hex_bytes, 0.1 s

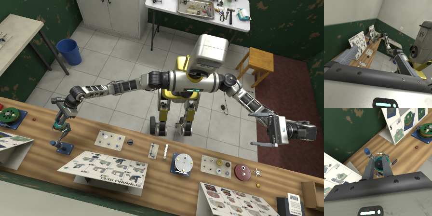R -477 918 342, -58 62 -53, -67 0 74, 23. L 449 615 226, -98 15 8, 5 -19 98, 110. Base. Camera 1161, 10 89 44, 99 -11 0

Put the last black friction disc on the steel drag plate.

7E880D8317F9808810CD7800800800800800800000800800800
